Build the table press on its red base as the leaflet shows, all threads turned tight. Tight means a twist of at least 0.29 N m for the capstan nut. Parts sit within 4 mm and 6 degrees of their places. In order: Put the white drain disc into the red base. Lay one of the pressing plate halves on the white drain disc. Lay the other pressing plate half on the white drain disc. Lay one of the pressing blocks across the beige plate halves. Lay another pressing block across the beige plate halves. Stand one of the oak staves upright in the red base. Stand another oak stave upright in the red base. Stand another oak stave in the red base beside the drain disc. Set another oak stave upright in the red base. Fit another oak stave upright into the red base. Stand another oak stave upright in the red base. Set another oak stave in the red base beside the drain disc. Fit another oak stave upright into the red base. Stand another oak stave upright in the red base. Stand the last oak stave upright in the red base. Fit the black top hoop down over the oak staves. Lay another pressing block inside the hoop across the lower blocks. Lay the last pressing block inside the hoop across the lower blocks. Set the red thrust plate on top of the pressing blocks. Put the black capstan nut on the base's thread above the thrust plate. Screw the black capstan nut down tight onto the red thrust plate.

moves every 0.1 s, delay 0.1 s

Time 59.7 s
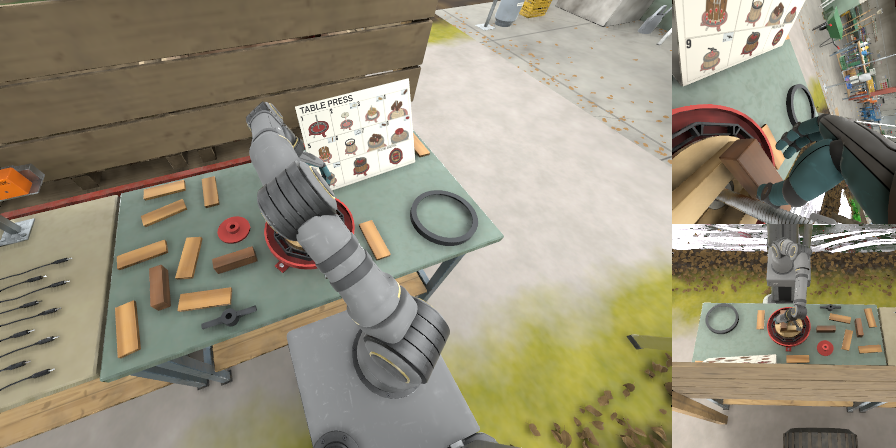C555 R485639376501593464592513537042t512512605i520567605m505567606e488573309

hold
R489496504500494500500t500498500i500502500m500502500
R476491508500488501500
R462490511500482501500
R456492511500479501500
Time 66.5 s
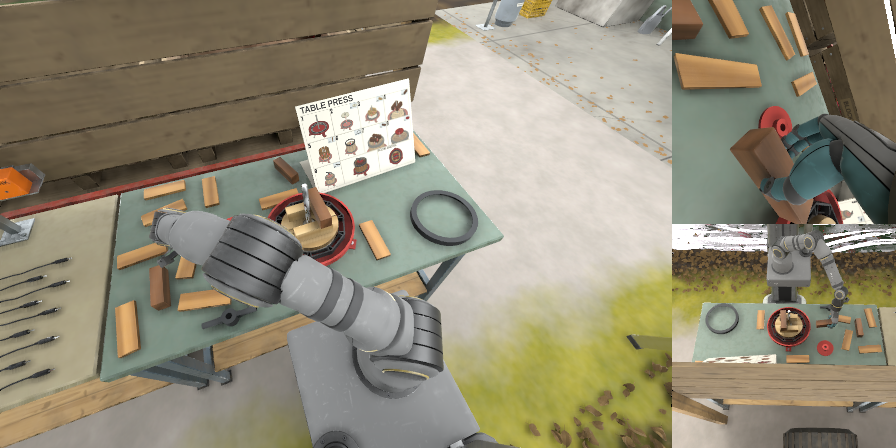C555 R425658342535594499453519586029t513518604i519560605m505560606e480568285

R519474505500478499500
R519475505500478499500
R521476505501479500500
R522478506501479500500
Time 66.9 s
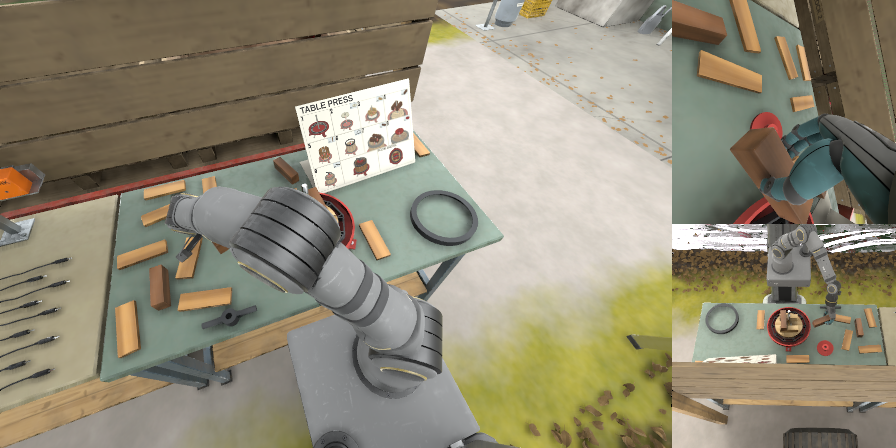C555 R431648344534593509431519569029t513518604i519560605m505560606e491559285

R523479506500479500500t501527491i499486496
R525481507500479500500
R526483507500478500500
R527485507500478500500
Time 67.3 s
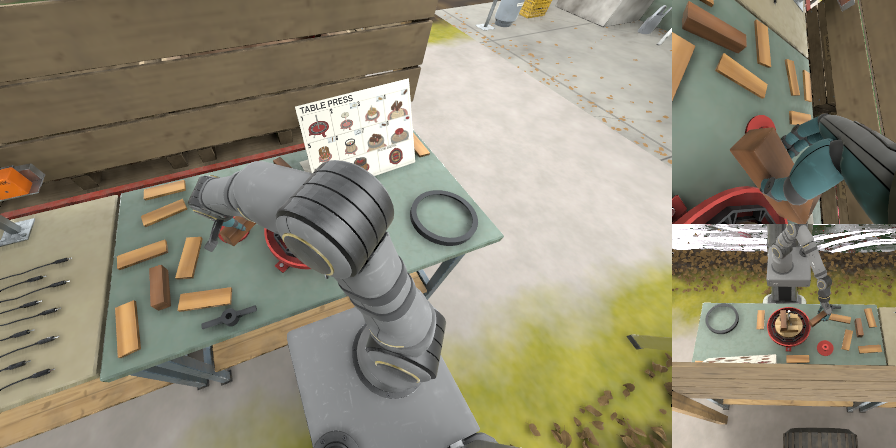C555 R439641346530593519414518549028t512518604i520560605m505560606e503552287

R529487507500478500500
R529489508501478500500
R530492508501478500500
R530494509501478500500
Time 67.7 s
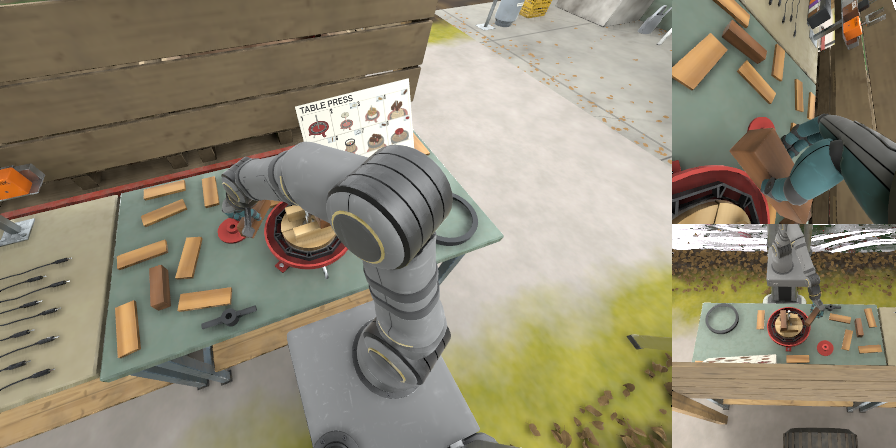C555 R449636349523593527404517523028t512518604i520560605m505560606e514548287

R531496509501478500500
R531498509500478501500
R531499509500478501500
R531500509500478501500
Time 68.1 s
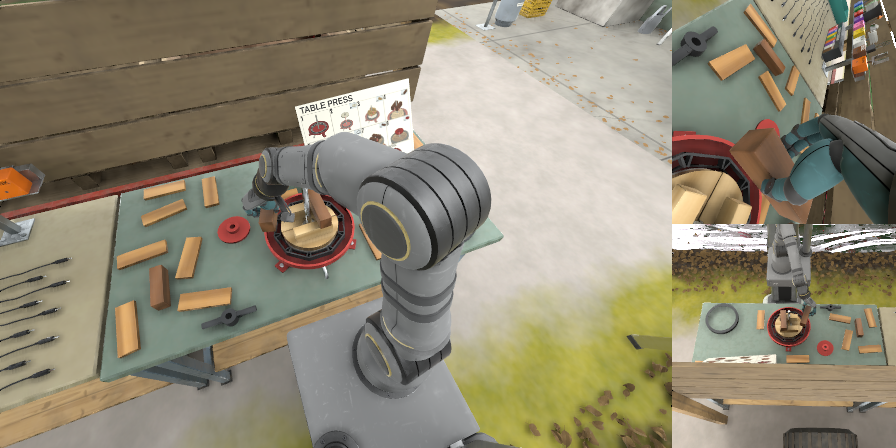C555 R459634352515593533401517497028t512518604i520560605m505560606e520547287

R529502509501479500500
R527505508501481501500
R522513507501486500500
R516519505500491500500
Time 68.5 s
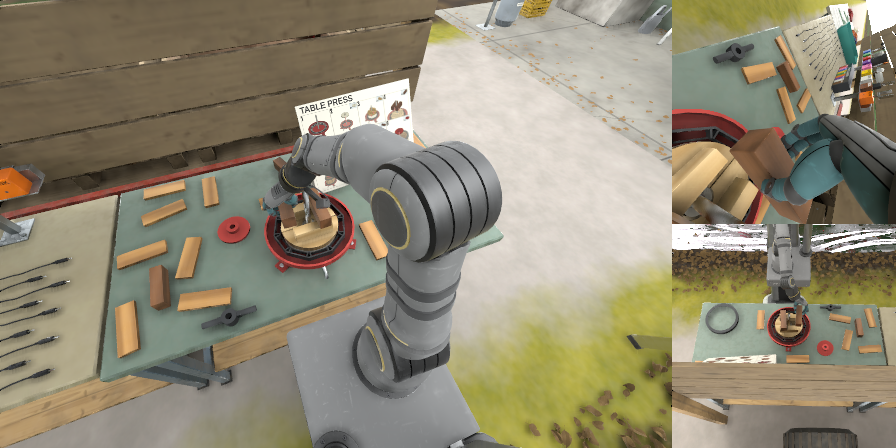C555 R470635355504593537406516471028t512518604i520560605m505560606e522547289

R510522503
R506519502
R503512501
R501505501
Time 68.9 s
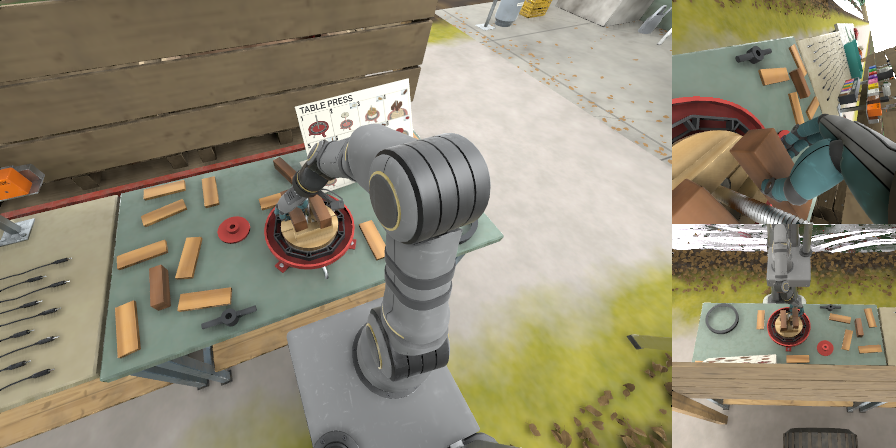C555 R474643357501593537408516464028t512518604i520560605m505560606e522549293

hold
hold
hold
R501502501500501501500
R502506501
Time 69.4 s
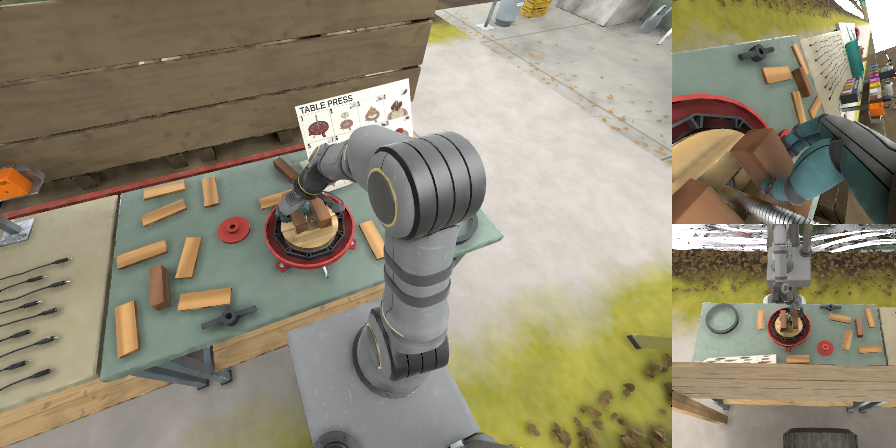C555 R474644357502593537408516464028t512518604i520560605m505560606e522549294

R502508501500502501500
R502508501
R501506501500501501500
R501505501
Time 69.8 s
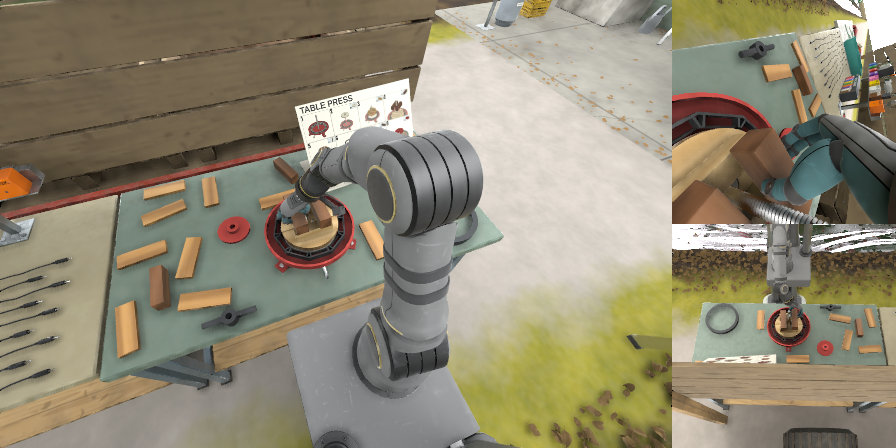C555 R475647357501593537407515466028t512518604i520560605m505560606e522549296

hold
hold
hold
R500500500t502521495i499490498m500488496
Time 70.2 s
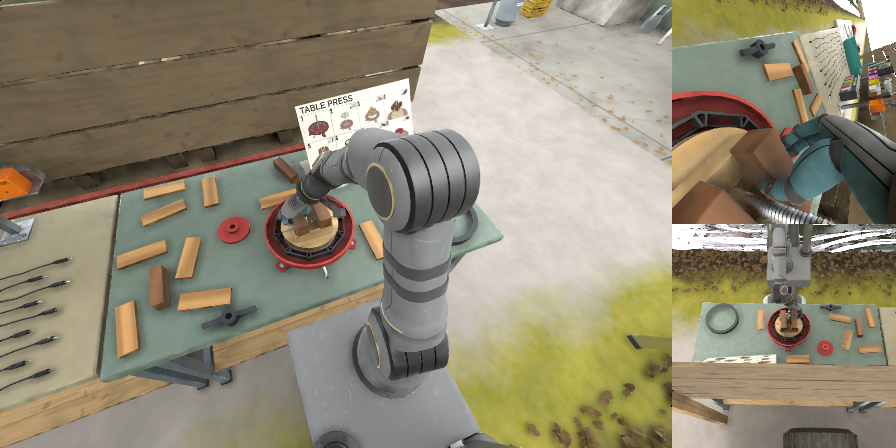C555 R475648357501593537407514466028t512518604i520560605m505560606e522550297

Rt501507499i500497500m500496499
Rt500499500i500501500m500501500
Rt500499500i500501500
Rt500499500i500502500m500502500
Rt500499500i500502500m500502500
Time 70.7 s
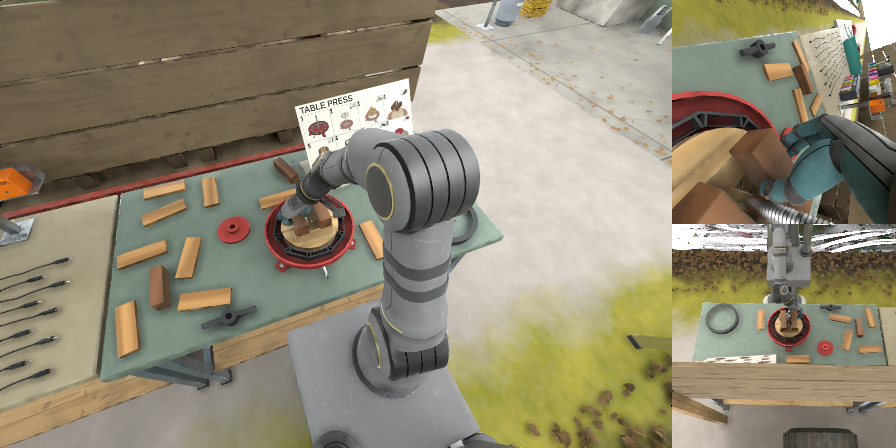C555 R475648357501593537407514466033t512516605i520561606m505562606e522550297

Rt500495500i500506500m500506500
hold
Rt501497500i500503500m500503499
hold
R501498500
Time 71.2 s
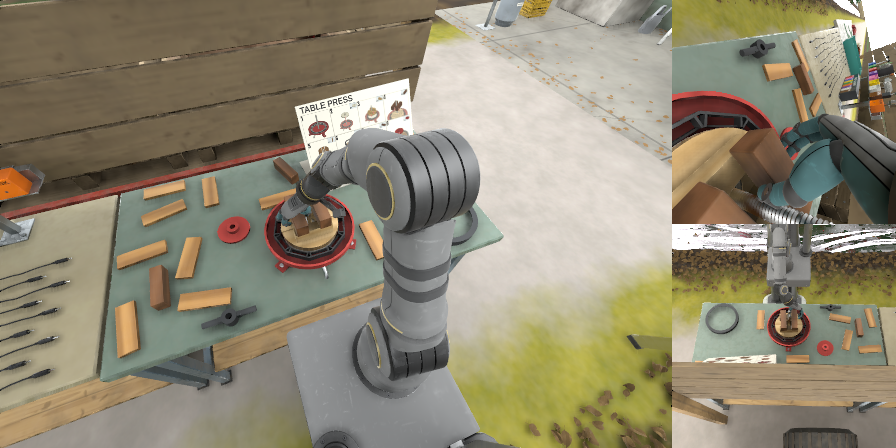C555 R475648357501593537407514466042t512512605i520567606m505567606e522550297

R502490498
R503482495
R503477492
R504478491
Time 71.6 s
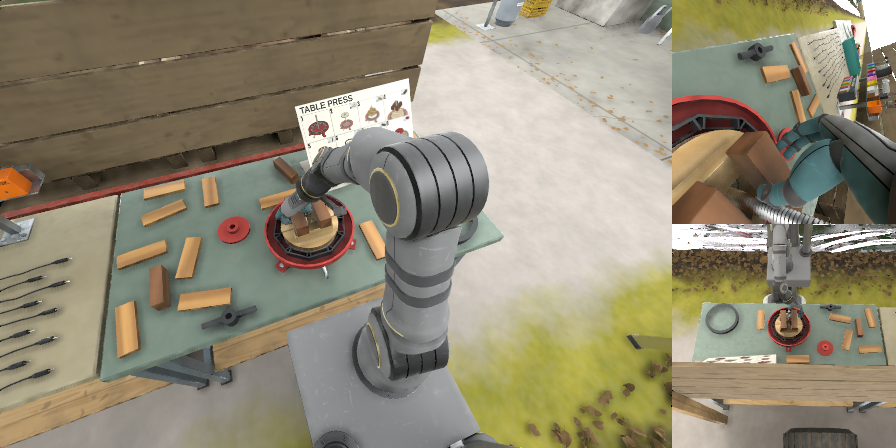C555 R475644356501593537407514466042t513512605i520567606m505567605e522549294

R503485494
hold
hold
hold
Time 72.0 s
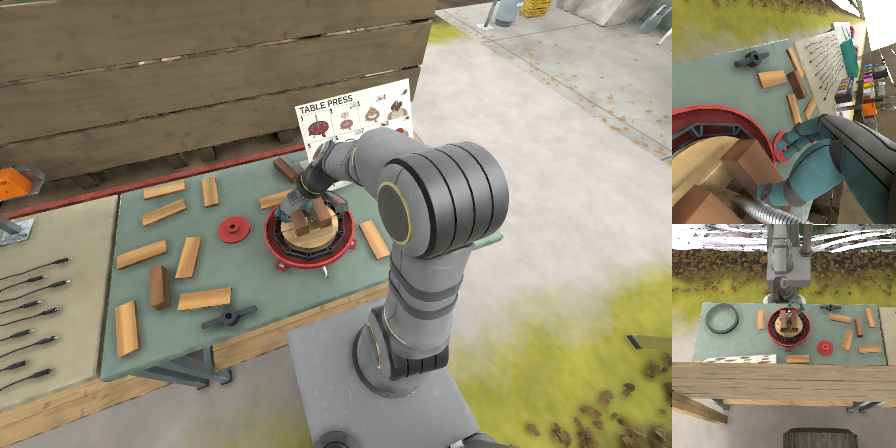C555 R476639354501593537407514466042t513512605i520567606m505567605e524547288

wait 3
R500500501
hold
hold
Ri500501500
Rt500495501i498507501m500492497
Rt500487501i496515501m499478484
Rt500481499i495519499m500472468
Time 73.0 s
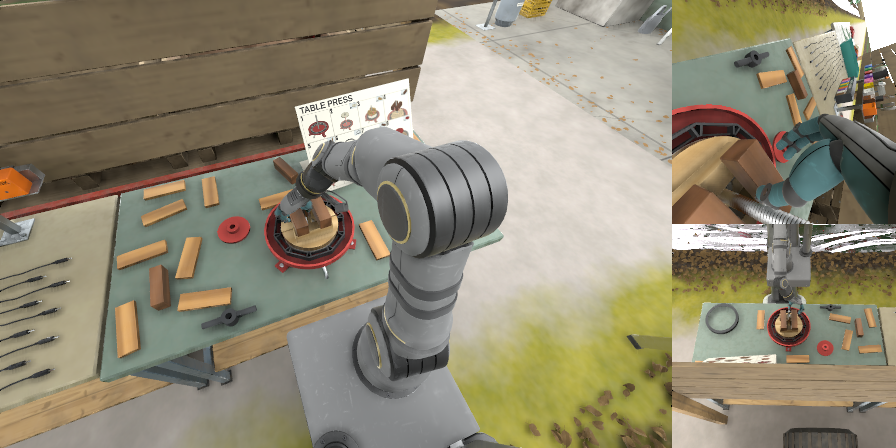C555 R476639354501593537407514466045t512509605i519571606m505562603e524547289

Rt501483498i495515497m500479464
Rt500489497i496508497m501491473
Rm501498489
Rm500500495
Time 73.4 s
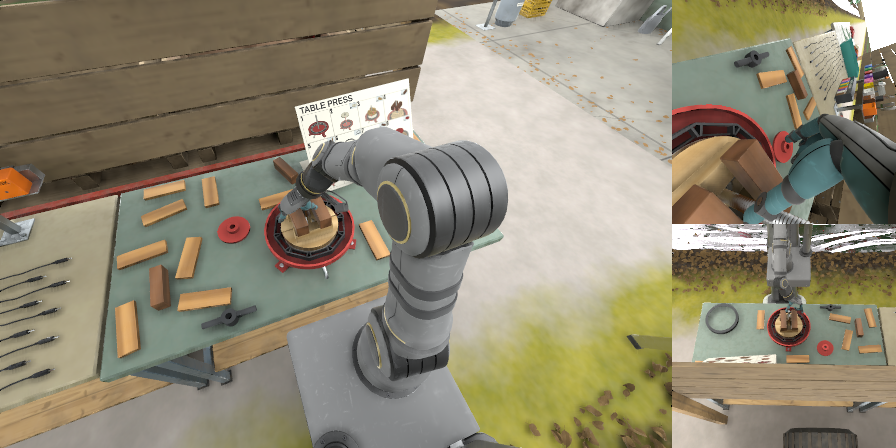C555 R476639354501593537407514466059t513491604i513587604m505537565e524547289

Rt500499500m500500498
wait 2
Ri500503499
hold
R500492501499503500500t500506502i500494501
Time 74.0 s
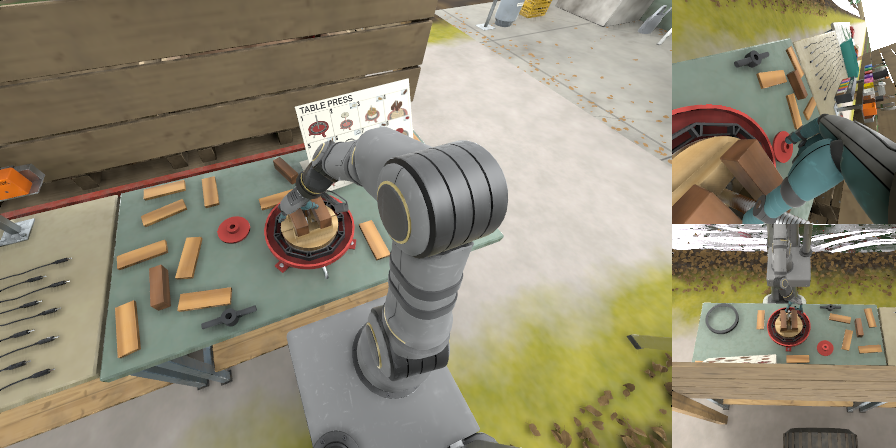C555 R476639354501593537407514466060t513489603i513586605m505537563e524547289

R499478503498507500500t500511501i500488501
R498463506497511500500t500511501i500488501
R497453509496514500500t500508501i500496500
R495451515496516501500t500507500i500498500m500500499
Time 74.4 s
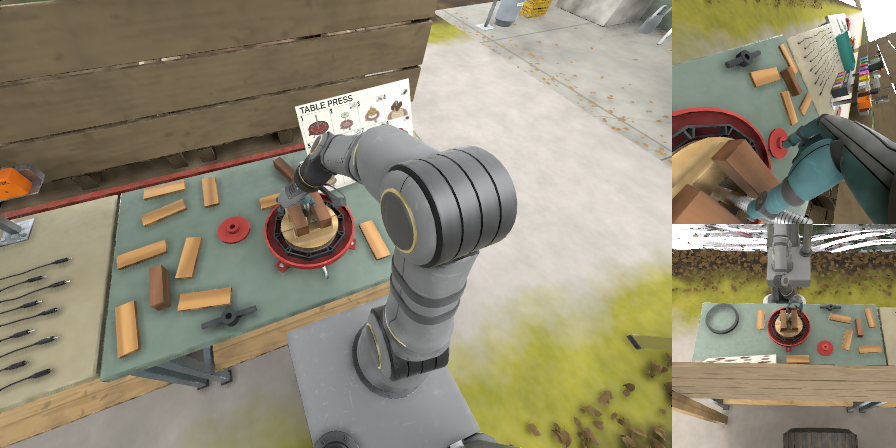C555 R476633355503594535405514472045t513499605i513576606m505537563e524546285

R492454522495517501500t500501499i500501499m501500500
R489464532495518501500t500502499i500499499m501500500
R485477541495518501500i500502500m500500501
R485489543496516502500t500513500i500489500m499500499
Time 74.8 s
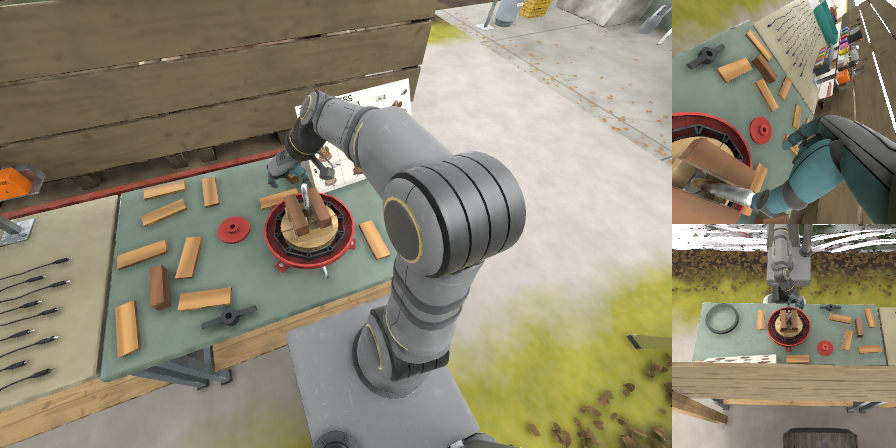C555 R473616362509596528401512492040t513503604i513575605m506537562e524546285

R486498539497513502500t500501500i500499500m499500500
R491501527498509502500
R495502514
R499501505t500497500
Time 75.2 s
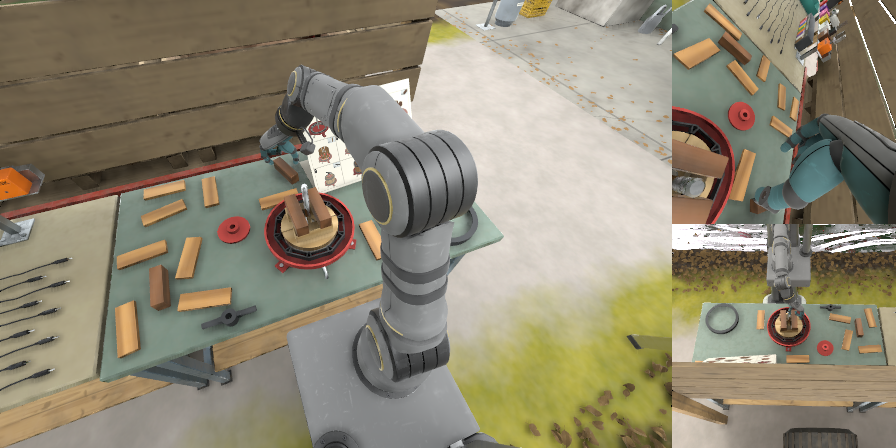C555 R468614375512597521401510509034t513507604i513572606m505537562e520550296

R500500501501500500500
hold
hold
B500503500
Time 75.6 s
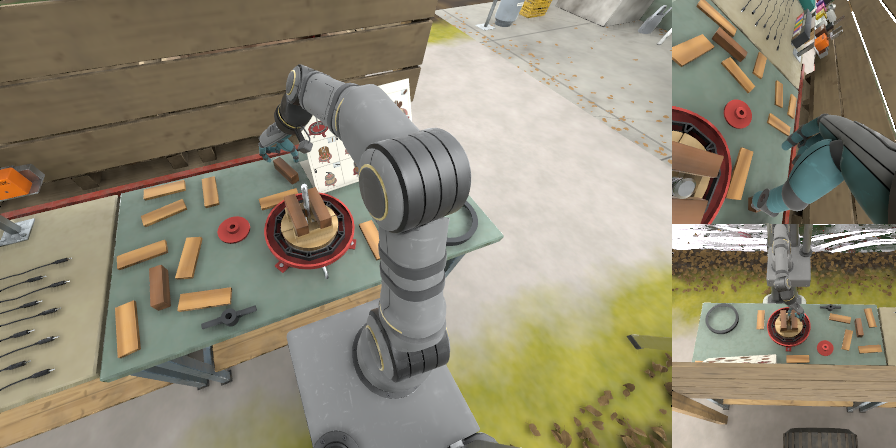C555 R467614376512597521401510510038t513504604i513574605m505537562e520550297

B501510500
B503520500
B504531500
R498500500 B505542500
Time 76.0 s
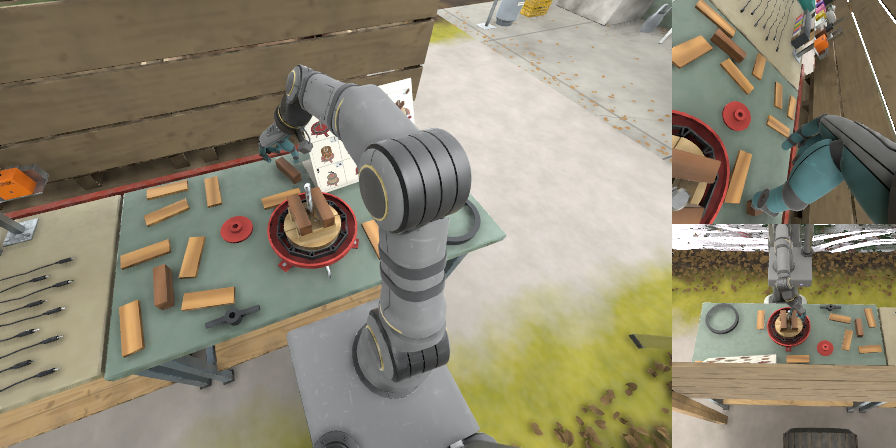C555 R467614376511597521401509510038t513504604i513574605m505537562e519550297

B506550500
B507557500
B508562500
B508565500
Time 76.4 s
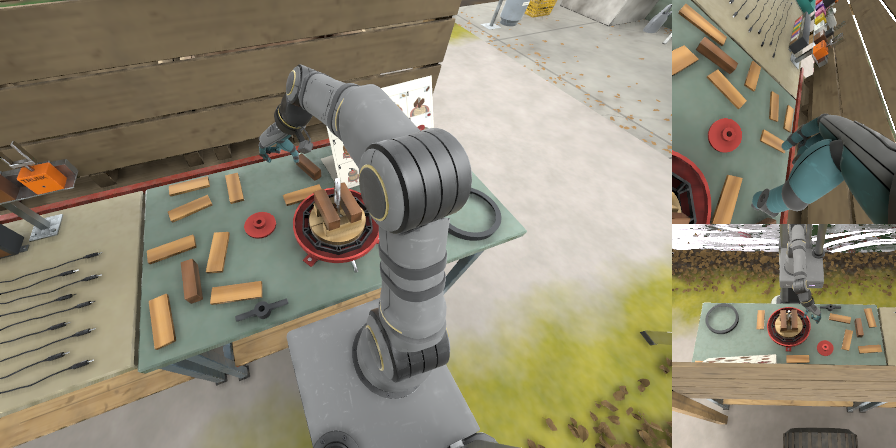C555 R467614376512597521401510510038t513504604i513574605m505537562e520550297

B509567500
B509567500
B508565500
B507561500
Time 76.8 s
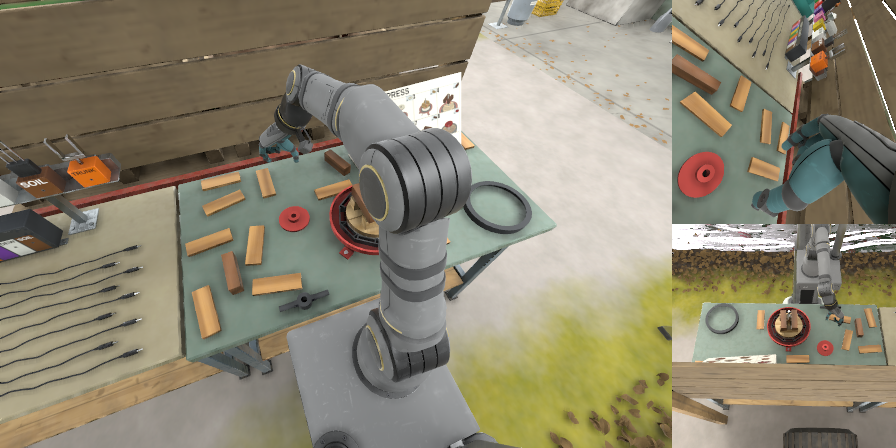C555 R467614376512597521401510510038t513504604i513574605m505537562e520550297

B507555500
B506548500
B505540500
B504530500
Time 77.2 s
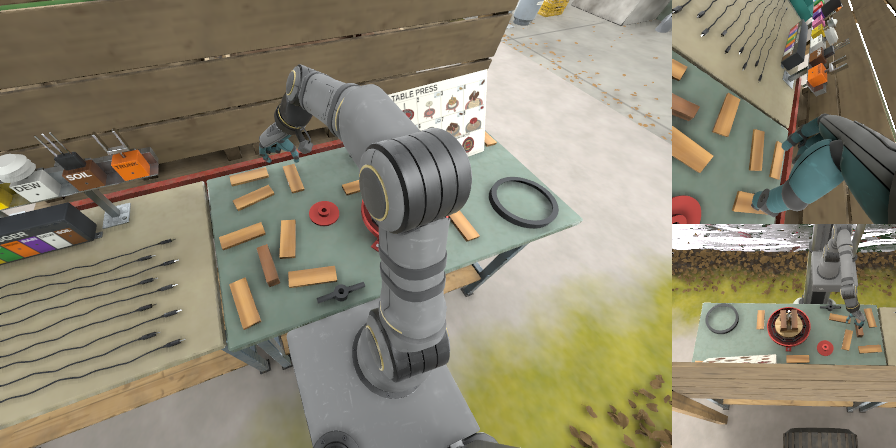C555 R468614376512597521401510510038t513504604i513574605m505537562e521550297

B502519500
B501508500
hold
hold
